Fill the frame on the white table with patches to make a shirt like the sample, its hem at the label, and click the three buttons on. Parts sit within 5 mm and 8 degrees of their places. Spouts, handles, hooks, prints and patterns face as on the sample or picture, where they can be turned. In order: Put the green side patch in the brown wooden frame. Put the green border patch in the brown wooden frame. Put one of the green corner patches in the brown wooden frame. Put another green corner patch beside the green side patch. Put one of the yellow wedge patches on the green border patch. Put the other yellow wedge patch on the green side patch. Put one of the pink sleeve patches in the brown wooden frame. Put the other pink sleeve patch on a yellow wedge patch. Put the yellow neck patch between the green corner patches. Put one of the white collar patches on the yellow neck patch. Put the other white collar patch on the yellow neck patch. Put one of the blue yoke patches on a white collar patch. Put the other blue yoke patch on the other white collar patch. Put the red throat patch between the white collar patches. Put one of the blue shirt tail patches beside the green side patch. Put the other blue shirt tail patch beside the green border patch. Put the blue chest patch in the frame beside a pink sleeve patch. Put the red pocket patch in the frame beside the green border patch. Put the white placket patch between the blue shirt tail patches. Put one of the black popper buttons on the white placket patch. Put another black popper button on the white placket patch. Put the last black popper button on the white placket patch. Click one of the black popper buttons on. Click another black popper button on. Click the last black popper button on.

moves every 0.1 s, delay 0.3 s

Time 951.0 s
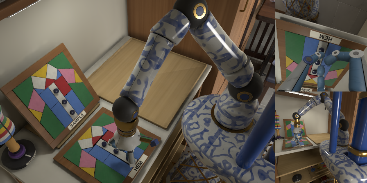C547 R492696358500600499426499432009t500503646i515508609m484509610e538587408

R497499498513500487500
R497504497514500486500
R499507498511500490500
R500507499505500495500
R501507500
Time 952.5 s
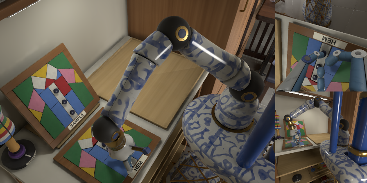C547 R492699358521596520429529435011t500501645i517509608m483509609e526598398

R483490511
R475496515
R474502516t500500499
R481505513e491512506
R491506506
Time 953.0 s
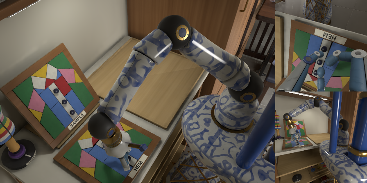C547 R487696361521596519429529435010t500500647i517509608m483509609e525599400

R498507501
R501509500
R501510501
R500512501
R500514500
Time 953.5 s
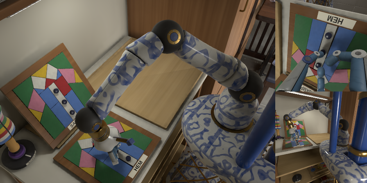C547 R480699365521596519429529435010t500500646i517509608m483509609e522603401

R500514500
R499512500
R499507499
R499500499t500499503
R499493500t500499503
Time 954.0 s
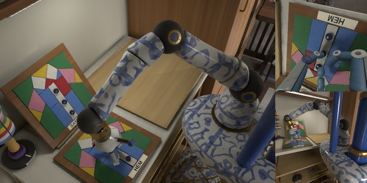C547 R481700366521596520429529435011t500502644i517509608m483509609e522603401

R494489504t500498503
R483490510t500499500
R476496515t500500499
R474503517
R480505513
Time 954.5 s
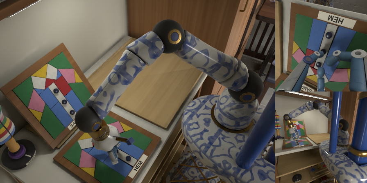C547 R478696367521596519429529435010t500499648i517509608m483509609e522603401

R491506506
R499508501
R501509500
R500509501
R500513501
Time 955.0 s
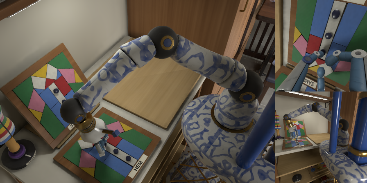C547 R469698373521596519429529435010t500500647i517509608m483509609e519609402

R500514500
R500514500
R499512500
R498506499
R498500499
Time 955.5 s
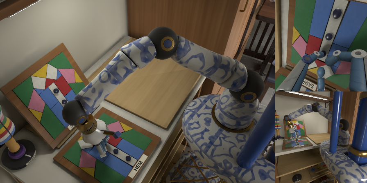C547 R469700373521596520429529435010t500501645i517509608m483509609e519609402

R499493499t500499502
R500487500t500499502
R500483500t500500501e503494503
R511480500497490502500t500500499e513481513
R531474501490473504500t500501499
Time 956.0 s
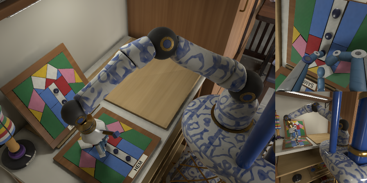C547 R468697373521596519429529435010t500500647i517509608m483509609e520608402

R545473501486463506500
R545481501487463506500
R538489500489467504500
R532493500490471503500
R523495501492480502500
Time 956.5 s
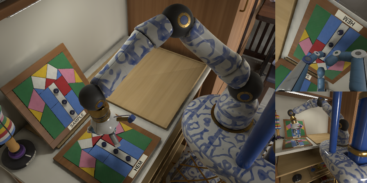C547 R482685373507599511460513409010t500500647i517509608m483509609e538588414

R511498501496491500500
hold
hold
R500500500
Rt500496501i500501504m500501503
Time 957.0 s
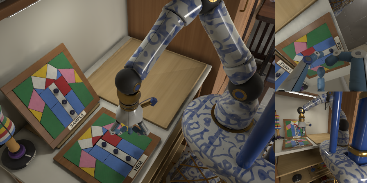C547 R494682373499600500496500400010t500500647i517509608m483509609e548583421

Rt500476507i508505522m492505521
Rt500447507i529517537m471517536
Rt500431500i543525534m457525534
Rt500442493i545526517m455526517
Rt500466492i530517503
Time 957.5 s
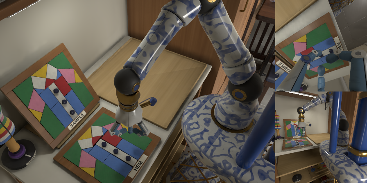C547 R494683373500600500496500400038t500477654i525515630m475515630e548583421

Ri514508498m486508498
hold
hold
hold
hold
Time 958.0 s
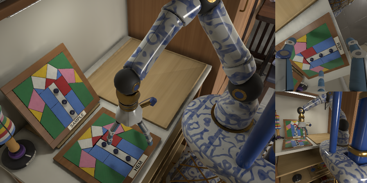C547 R494683373500600500496500400142t500418647i570541647m430541647e548583421

hold
hold
hold
hold
hold
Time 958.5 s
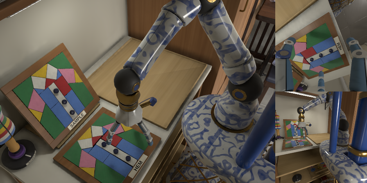C547 R494683373500600500496500400142t500418647i571541647m430541646e548583421

hold
hold
hold
hold
hold
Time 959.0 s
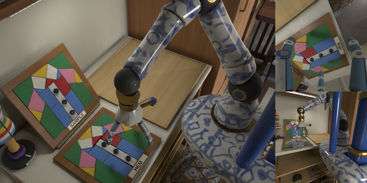C547 R494683373500600500496500400142t500418647i571541647m430541646e548583421

done
